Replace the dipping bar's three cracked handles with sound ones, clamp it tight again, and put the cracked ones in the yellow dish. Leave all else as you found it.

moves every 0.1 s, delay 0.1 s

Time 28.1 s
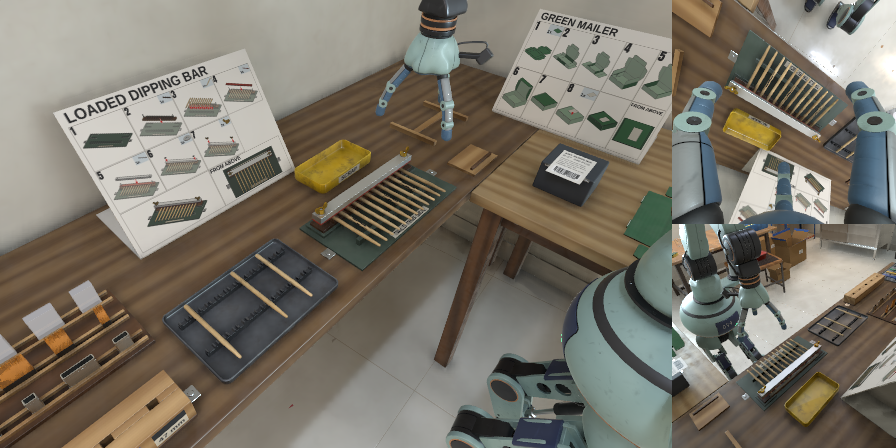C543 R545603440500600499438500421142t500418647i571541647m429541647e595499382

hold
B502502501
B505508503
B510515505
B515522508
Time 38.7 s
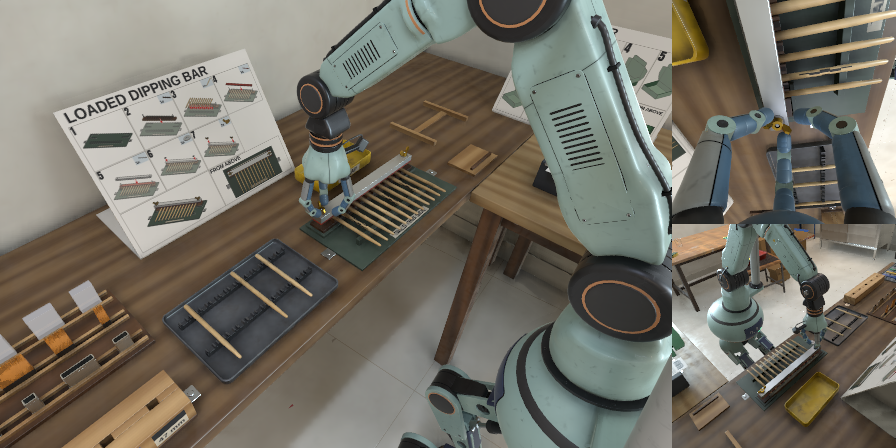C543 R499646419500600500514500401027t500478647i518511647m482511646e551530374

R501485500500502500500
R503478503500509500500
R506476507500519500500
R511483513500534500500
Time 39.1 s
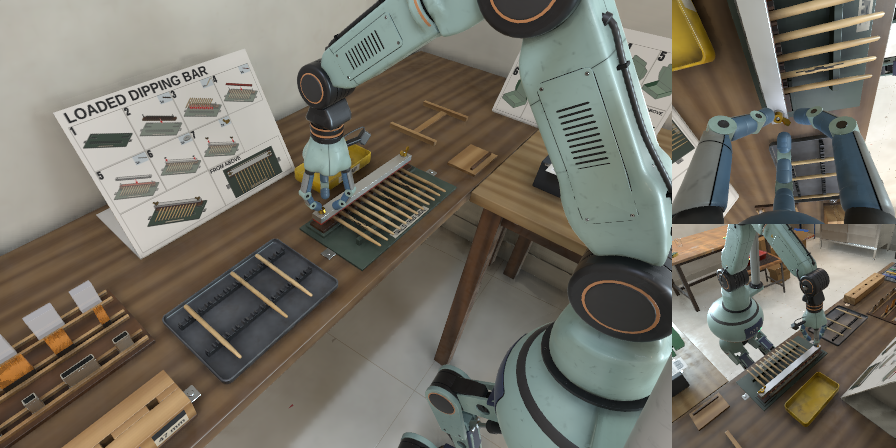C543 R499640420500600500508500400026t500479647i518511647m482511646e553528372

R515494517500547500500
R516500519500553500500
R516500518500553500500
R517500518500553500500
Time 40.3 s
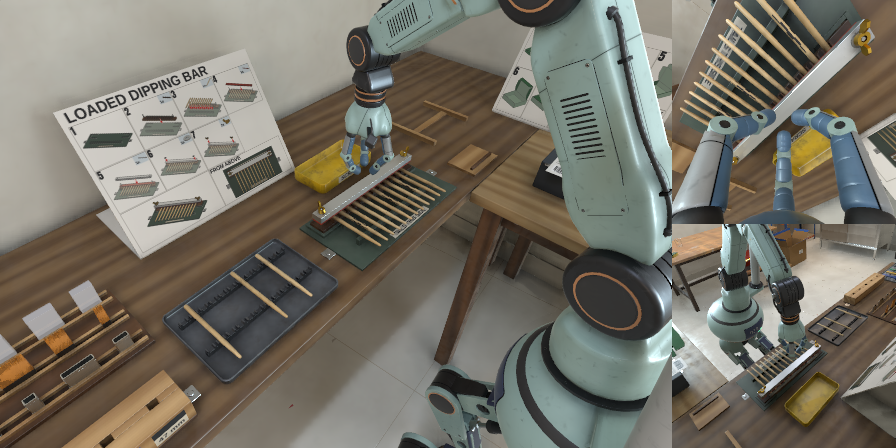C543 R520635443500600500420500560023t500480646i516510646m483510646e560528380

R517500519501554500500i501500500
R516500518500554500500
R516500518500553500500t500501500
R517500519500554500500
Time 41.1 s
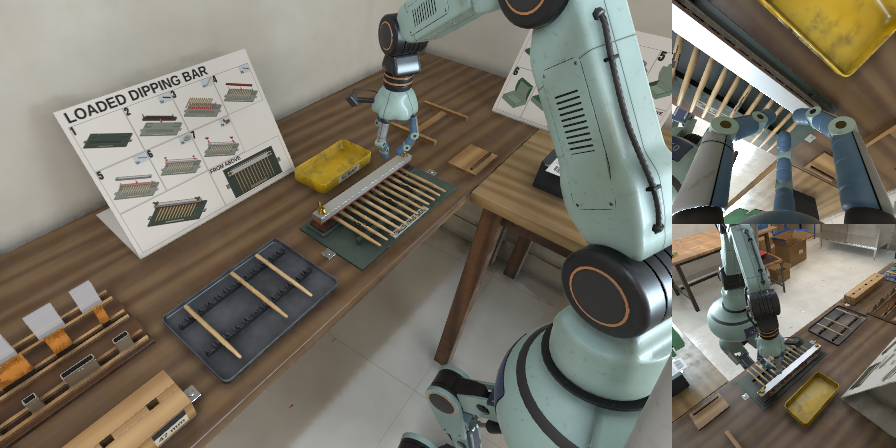C543 R535635459500600500566500575024t500481647i518510646m483510647e564531388

R517500519501554500500t500500499
R517500518501553500500t500499500
R515500517501551500500
R512500514500540500500
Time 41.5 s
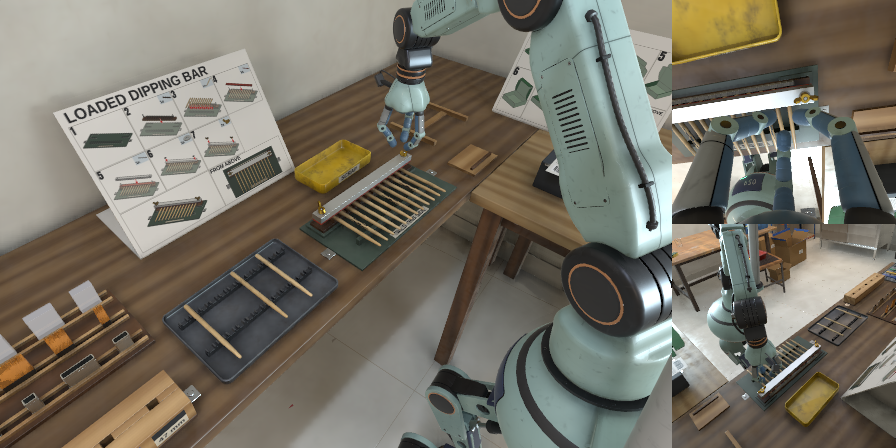C543 R543635468500600500600500503022t500481646i517510646m483509647e566534393

R509500509500527500500
R505500505501514500500
hold
hold
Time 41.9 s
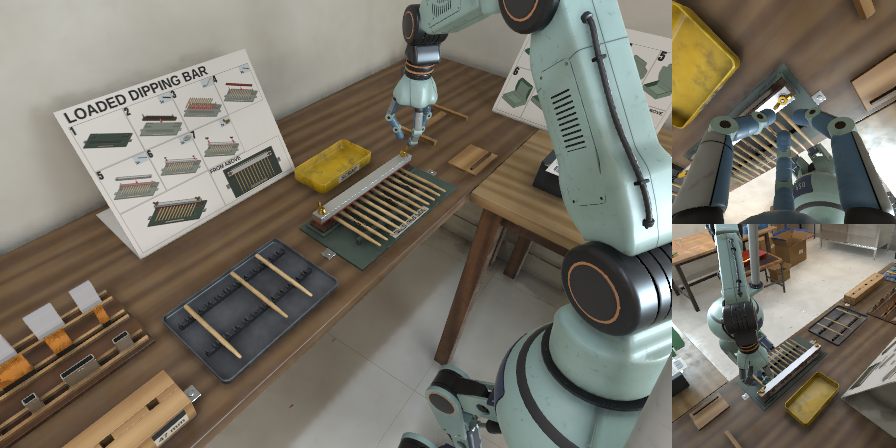C543 R547635472500600500591500460023t500480647i517510646m484509647e568535396

hold
hold
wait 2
R499506500500507500500
R498513500500513500500
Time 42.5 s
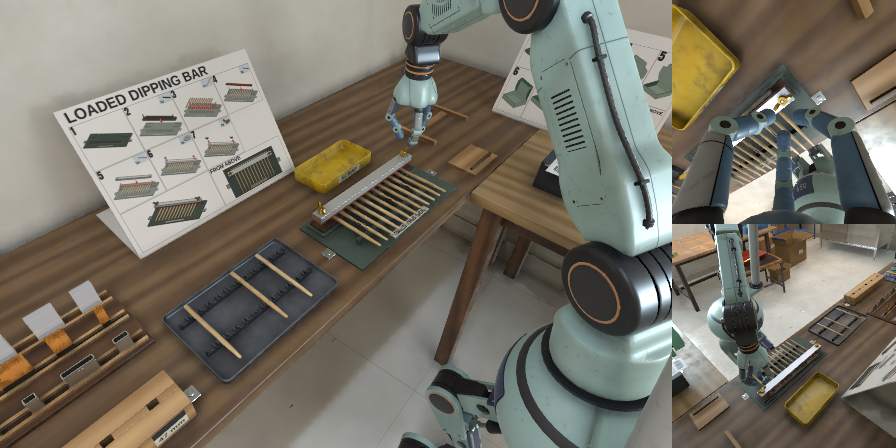C543 R547635472500600500591500460023t500480647i517510646m484509647e568535396

R498518500500512500500
R498519499500508500500
R499517499500504500500
R500513500
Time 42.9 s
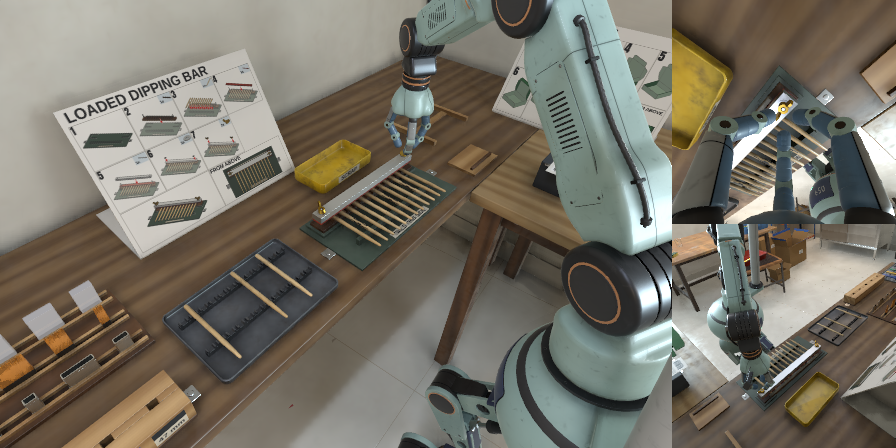C543 R546642472500600500584500445023t500480647i517510646m484509647e566538398

R500507500
R500502500500498500500
R501500500500487500500
R503500501500475500500
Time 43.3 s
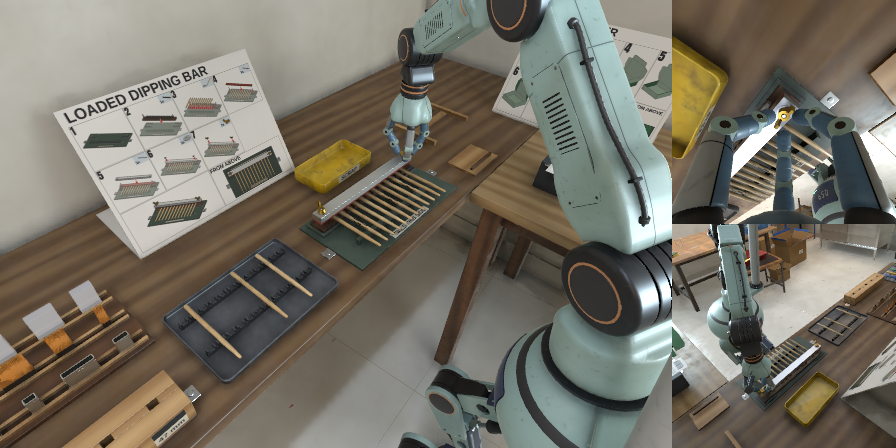C543 R546646472500600500584500445023t500480647i517510646m484509647e566539399

R503500501500469500500
R503499501500467500500
R502499501500466500500
R502500501500464500500t500501500
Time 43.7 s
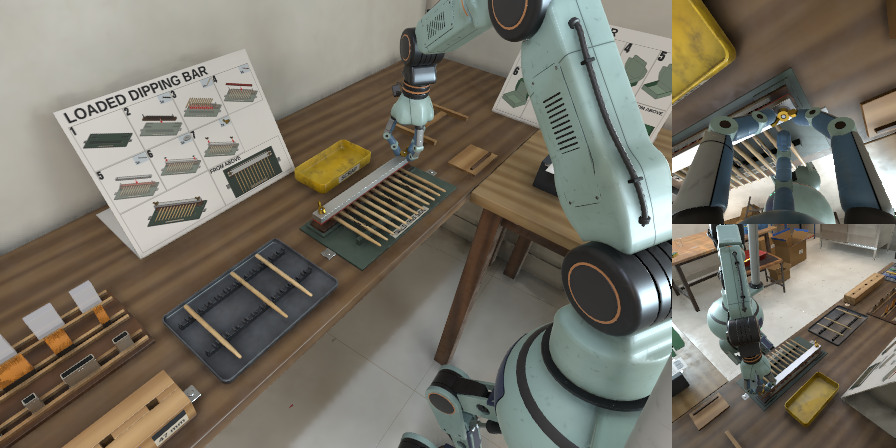C543 R547646472500600500599500486023t500480647i516511646m484509647e566539399

R502500502500461500500i501498500
R502500502500458500500t500502499
R502500503500453500500i501497500
R502500504500449499500t500502499
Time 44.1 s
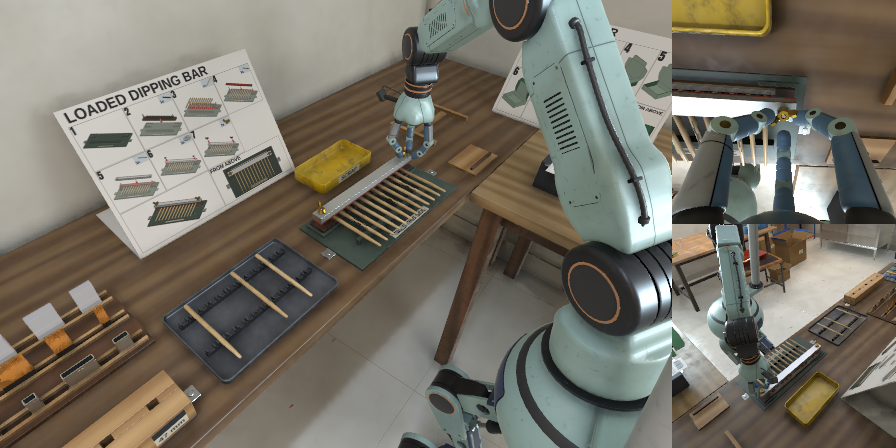C543 R548646473500600500590500543023t500480647i516511646m484509647e567539400

R501500504500448499500i501497500
R500500504500447500500t500503499
R499500504500447500500
R498500503500447499500
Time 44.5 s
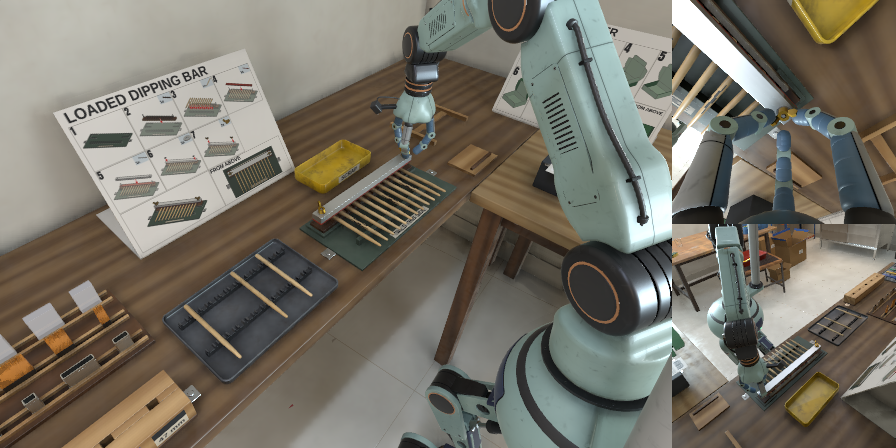C543 R548646475500600500532500595023t500480647i517510647m484509647e567540401

R498500503500447499500
R497500503500447500500
R496500502500447500500i501497500
R496500501500447499500
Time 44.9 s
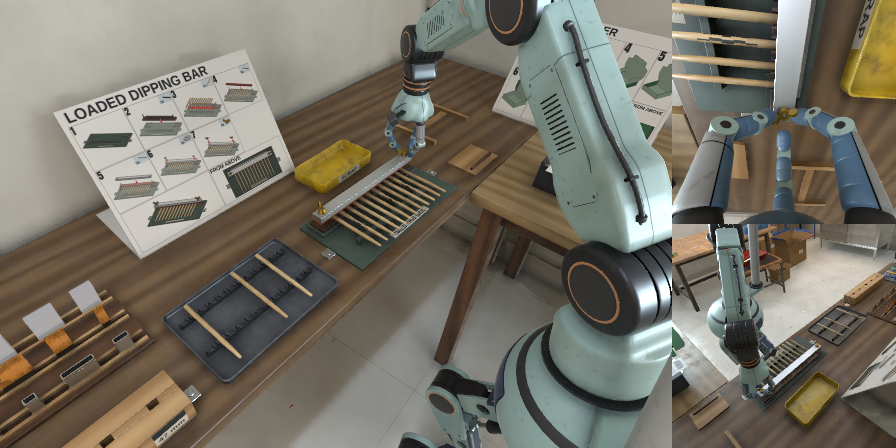C543 R547646476500600500453500589022t500481646i517510647m484509647e567541402

R496500500500446499500
R496500499500446500500
R496500498500447500500
R497500498500448499500t500501500i500498500
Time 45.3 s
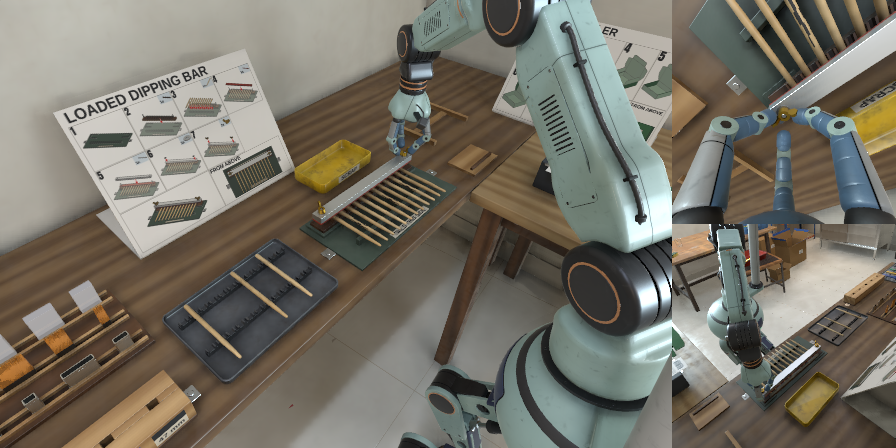C543 R546646476500600500404500527022t500481646i517510647m484509647e566542402

R497500497500447499500
R498500497500447499500
R499500496500447500500
R499500497500454500500t500499500i503499500m498501500
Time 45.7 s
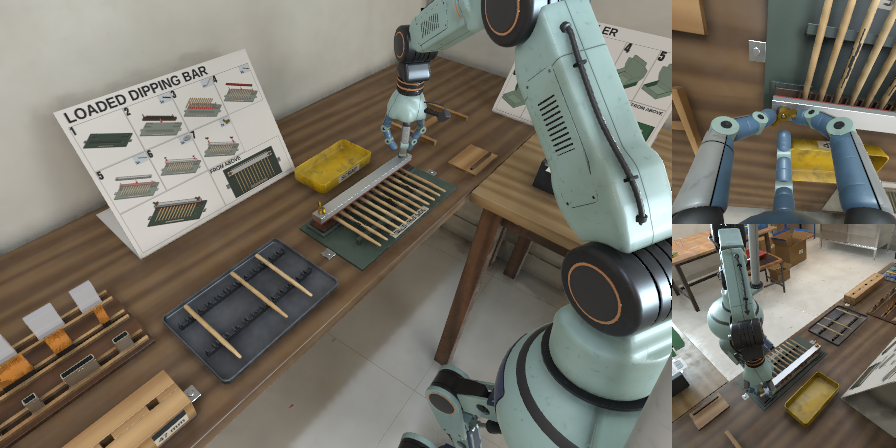C543 R544646475500600500414500449022t500481647i516510647m484509647e565542402

R500500500500488500500t500498500i504499500
R501500502500523500500t500498500
R501500502500523500500t500498500m499501500
R500500501500509500500i502500500
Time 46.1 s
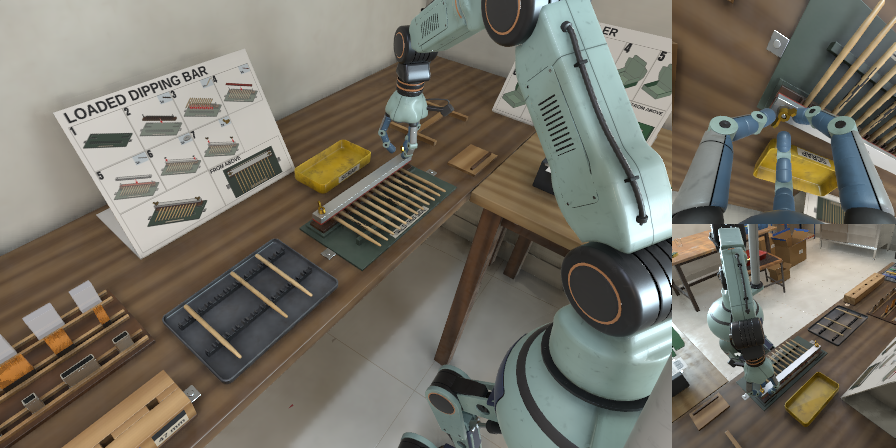C543 R544646475500600500426500432025t500480647i518509647m482510647e565541401

Ri500502500
Ri499502500
hold
R500496500
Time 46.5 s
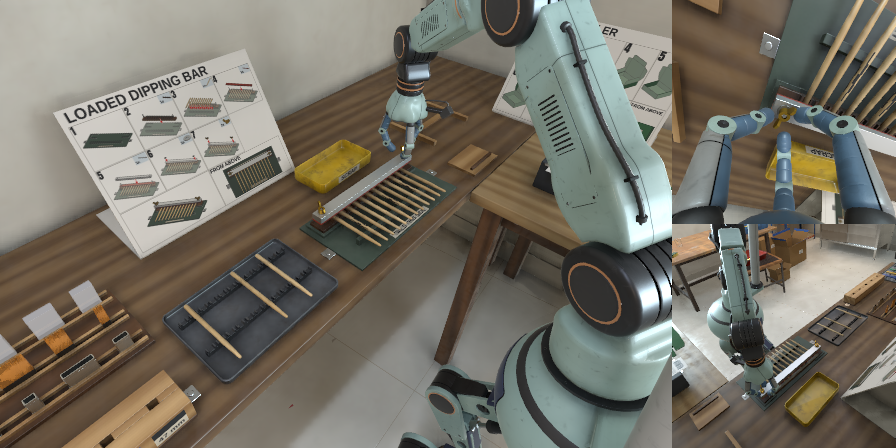C543 R544646475500600500421500438027t500478647i519511647m482511647e565542401

R500490500
R502485496t500501500i499500500
R505482490500499500500
R510485477500497500500t500504499i496497498m504497498
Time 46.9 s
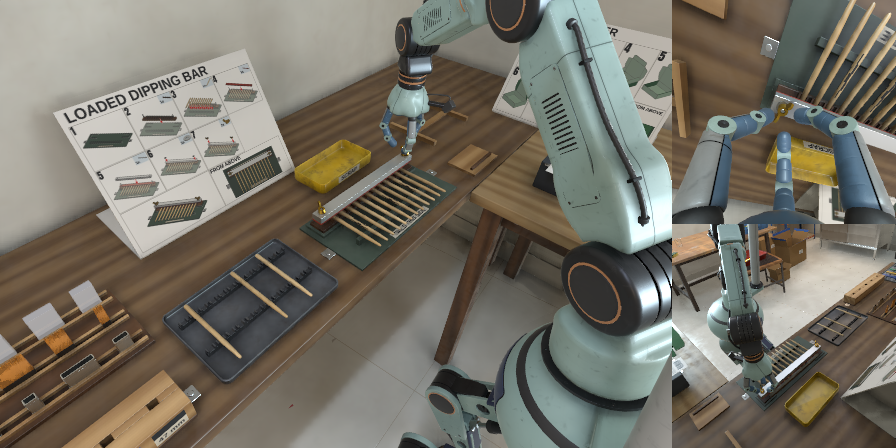C543 R545641474500600500422500438027t500479647i518511647m481511647e566540400

R516493461500495500500t500512495i485491492m516491492
R520498451500493500500t500505500i496498500m504498500
R522500448499493500500i500500502m501500502
R520506454499494499500t500499503i503502504m497502504
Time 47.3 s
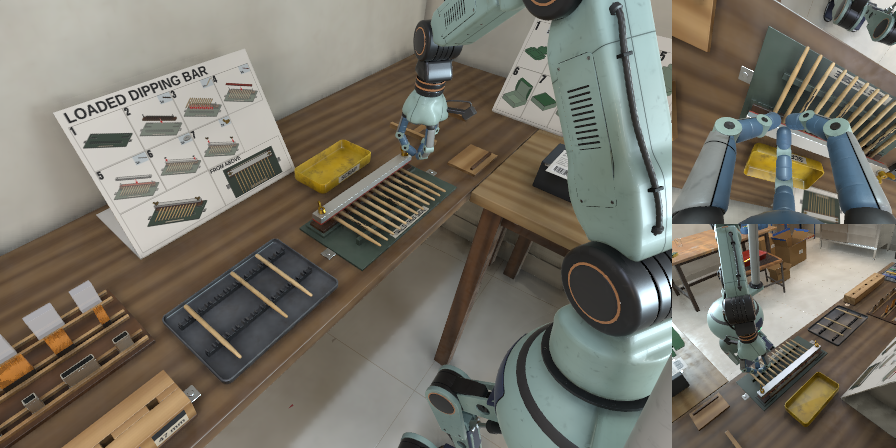C543 R552638456499600501427500432009t500487645i510506644m490506644e569529387

R515515465499495499500t500505498i494496497m506496497
R508519478t500501500i500499500m500499500
R503518491499499500500i500500501m499500501
R501513497
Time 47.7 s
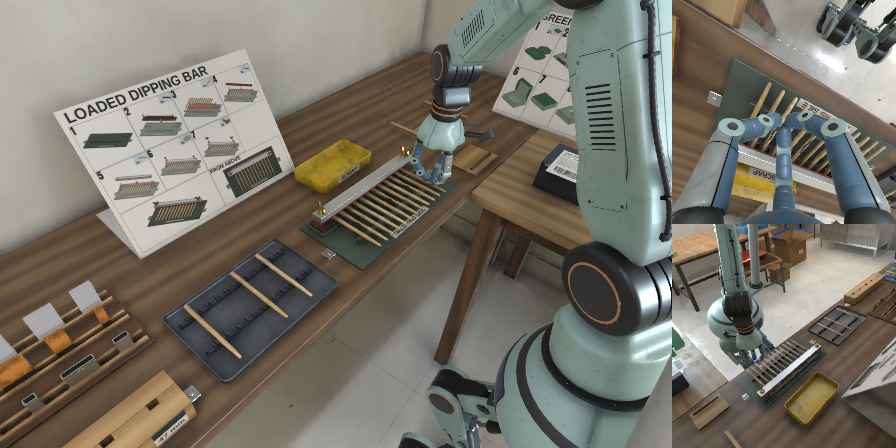C543 R557644443500600500431500428007t500488645i510505645m490505645e571523379

Ri501501501
hold
hold
hold
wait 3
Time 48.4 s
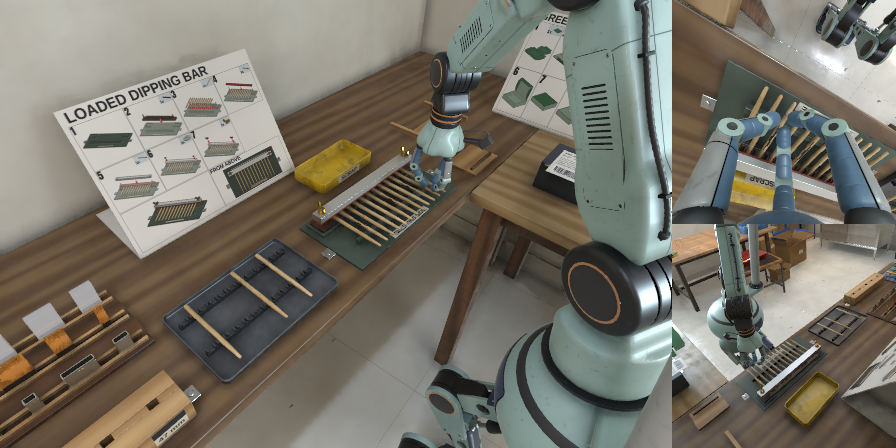C543 R557647442500600500431500427011t500486646i512507646m488507647e571524380

R498506497
R496511494
R496512495
R497512496
